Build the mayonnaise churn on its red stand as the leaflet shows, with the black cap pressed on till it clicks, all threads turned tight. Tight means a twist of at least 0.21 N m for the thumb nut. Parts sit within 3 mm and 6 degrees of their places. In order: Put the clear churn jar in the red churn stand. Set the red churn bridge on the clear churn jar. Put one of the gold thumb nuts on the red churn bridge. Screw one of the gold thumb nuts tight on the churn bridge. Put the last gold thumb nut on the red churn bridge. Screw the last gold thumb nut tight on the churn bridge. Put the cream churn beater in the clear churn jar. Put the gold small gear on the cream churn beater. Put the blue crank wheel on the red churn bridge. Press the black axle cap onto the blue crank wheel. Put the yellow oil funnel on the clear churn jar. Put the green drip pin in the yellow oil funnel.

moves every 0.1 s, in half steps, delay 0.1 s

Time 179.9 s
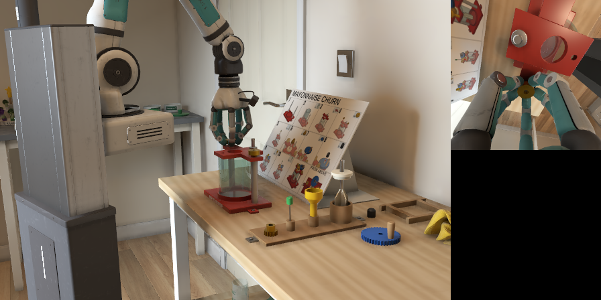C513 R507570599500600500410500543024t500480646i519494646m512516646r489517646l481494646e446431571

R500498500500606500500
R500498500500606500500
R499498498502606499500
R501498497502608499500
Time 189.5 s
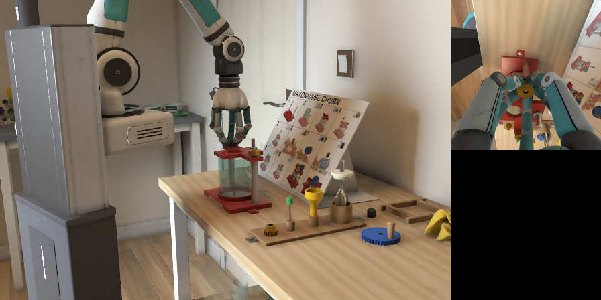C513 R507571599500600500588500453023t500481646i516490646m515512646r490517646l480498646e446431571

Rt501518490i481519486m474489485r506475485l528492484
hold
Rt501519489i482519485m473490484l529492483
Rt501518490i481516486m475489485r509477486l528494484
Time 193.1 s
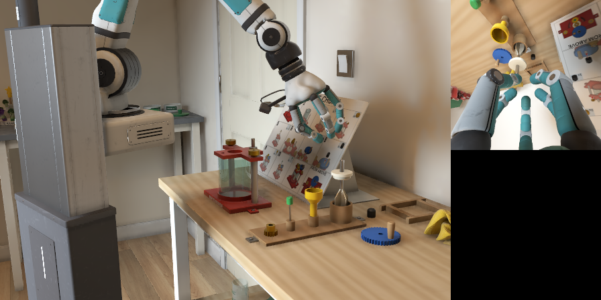C513 R563555536548587489579463549033t500475646i524492647m514520646r486520646l476492647e458433560

hold
hold
hold
hold
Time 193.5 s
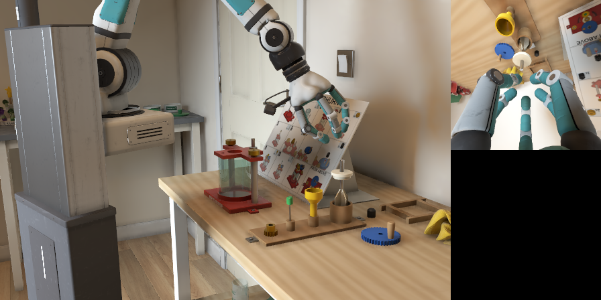C513 R564555535549586489578463551033t500475646i524492647m514520646r486520646l476492647e459433560

hold
R498500501
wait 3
B496503500
B488511500
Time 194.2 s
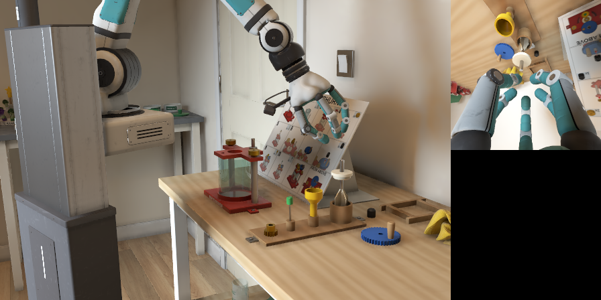C513 R564555535549587489578463550033t500475646i524492647m514520646r486520646l476492647e458433560

B479520500
B475524500
B479520500
B489511500
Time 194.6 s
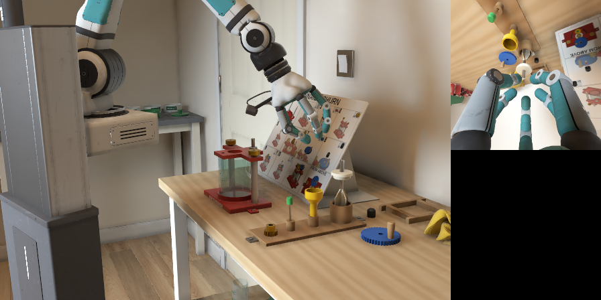C513 R549554536549586489578462550033t500475646i524492647m514520646r486520646l476492647e446433560

hold
hold
hold
hold
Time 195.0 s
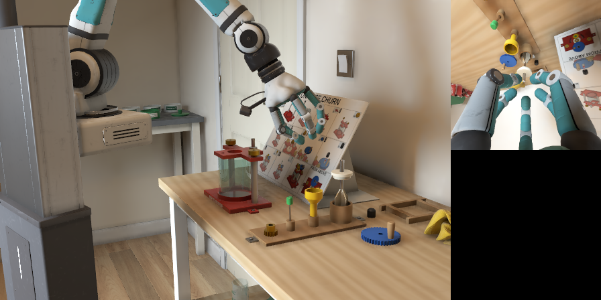C513 R550555536549587489578463550033t500475646i524492647m514520646r486520646l476492647e445433560

hold
hold
hold
hold
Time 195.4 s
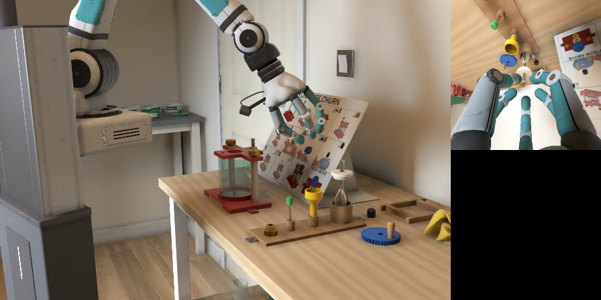C513 R550555536549586489578462550033t500475646i524492647m514520646r486520646l476492647e445433560

R514500496501500506500
R528500492502498515500
R542504488505498523500
R548506487505498532500
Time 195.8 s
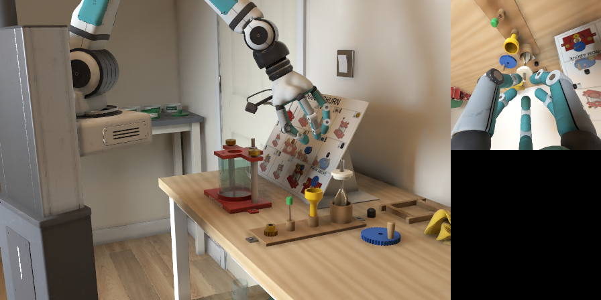C513 R554555535543590490580468551033t500475646i524492647m514520646r486520646l476492647e449435559

R550508486507496538500
R551510488507496538500
R547516488509496537500
R540522489508498533500
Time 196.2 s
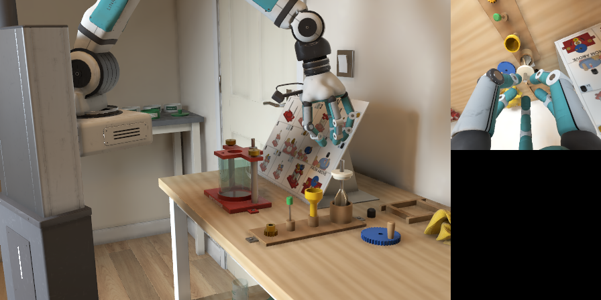C513 R565559532513599497585490552034t500475646i524492647m514520646r486520646l476492647e470446554

R528524492506498525500
R514522496503498517500
R503512498
hold
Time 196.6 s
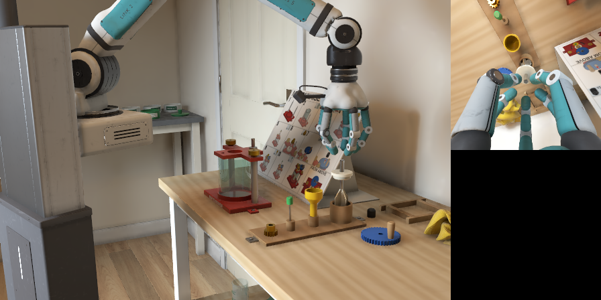C513 R569564531499600500585501553034t500475646i524492647m514520646r486520646l476492647e481455552

hold
R498498501
R498500501
R497508502
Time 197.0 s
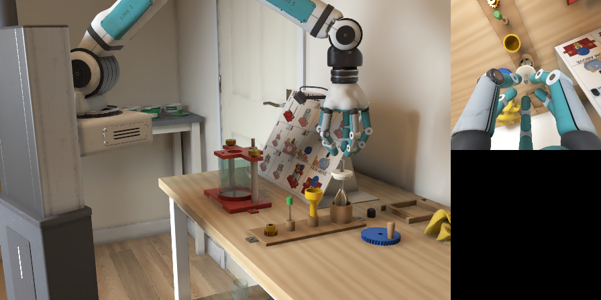C513 R569564531500600500585500553034t500475646i524492647m514520646r486520646l476492647e481455552

R496518500
R496528500
R497534499t500501500i498501500m499499500r501499500l502501500
R498530501t500505500i495502500m497496500r503496500l505502500
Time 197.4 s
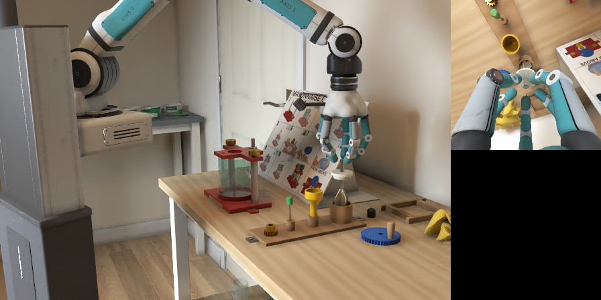C513 R569570531500600500585500553033t500475646i523492647m514520646r486520647l477492647e483457551

R497520502
R497508502t500505500i495502500m497496500r503496500l505502500
Rt500505500i495501500m497496500r503496500l505502500
R497498499t500505500i495501500m497496500r503496500l505502500
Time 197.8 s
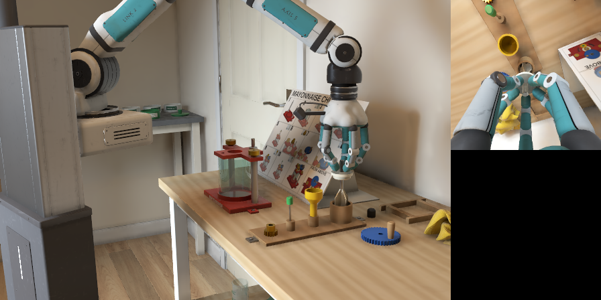C513 R569573531500600500585500553022t500482646i518494647m511515647r489515647l482495647e484458551

Rt500505500i495502500m497496500r503496500l506502500
Rt500505500i495502500m497496500r503496500l506502500
Rt500505500i494502500m497496500r503496500l506502500
Rt500505500i494502499m497495499r503495499l506502499
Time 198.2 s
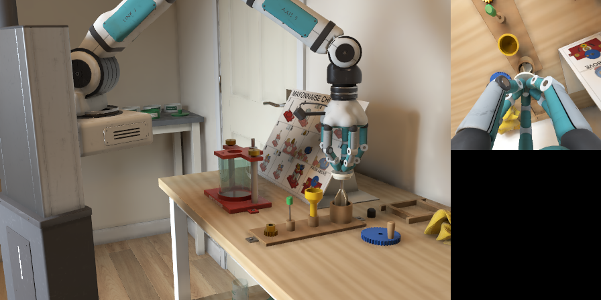C513 R569573531500600500585500553010t500488647i512496647m508511647r492511647l488497648e484458551

Rt500505500i494502499m497495499r504495499l508502501
Rt500501499i497501498m499498499r501498499l504501498
Rt500505496i490503494m495493495r505493495l511503493
Rt500510493i483505489m490487490r509487490l517506486
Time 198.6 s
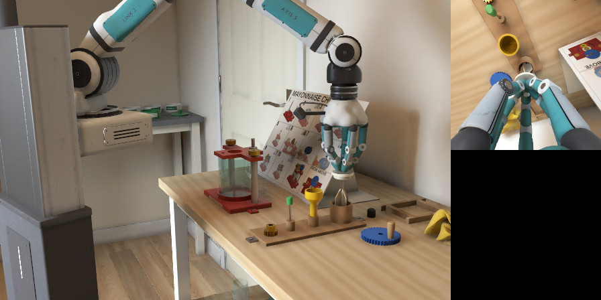C513 R569573531500600500585500553007t500489647i511497647m507510647r493509647l490497649e484458551

Rt500513492i480506486m488484487r511484487l521507484
Ri481506487m489485488r511485488
Rl520507486
R496496500
